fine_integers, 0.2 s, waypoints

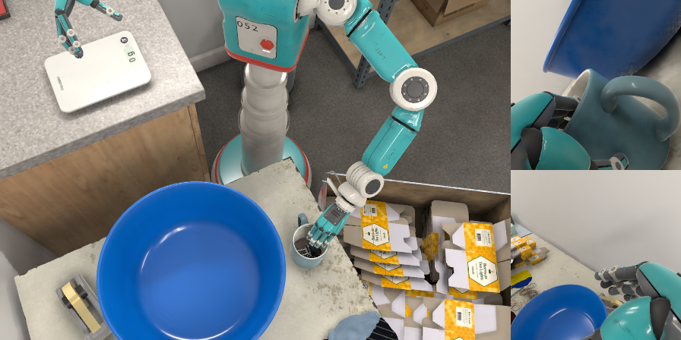R 368 -147 1263, 27 80 -54, 93 -36 -8, 63, tips 10 -8 81, 14 69 82, 3 70 83, -8 70 80, -19 69 68. L 399 252 803, 32 -13 -94, -86 37 -35, 31, tips 10 -12 82, 14 -53 83, 3 -54 83, -8 -54 81, -18 -56 72. Camera 730 217 1796, -40 -13 -91, -33 94 1
36844,-14690,126286,-19511,-12698,-10012,6340,982,-762,8133,1394,6941,8211,259,6984,8272,-829,7005,8029,-1858,6864,6762,39898,25161,80261,-16030,24327,-4316,3097,1028,-1249,8155,1393,-5280,8295,270,-5392,8250,-820,-5394,8053,-1781,-5563,7188

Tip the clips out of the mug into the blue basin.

36857,-14643,126287,-19505,-12702,-10022,6340,982,-761,8133,1394,6941,8211,259,6983,8273,-830,7005,8029,-1858,6863,6762,39832,25062,80056,-16049,24323,-4310,2437,946,-1872,8238,1392,-4602,8250,272,-4696,8252,-819,-4875,8053,-1826,-5515,7197
